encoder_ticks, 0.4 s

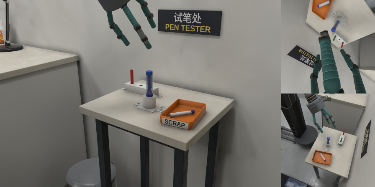R joints 27 29 29 119 74 28 -38, 548 -379 236, 58 -13 -81, -80 13 -59, 100. Torso joints 882. Camera -110 -878 362, 74 57 -35, 61 -79 -2
2358,2382,2379,3404,2885,2372,1619,100,882

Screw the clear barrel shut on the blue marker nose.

done
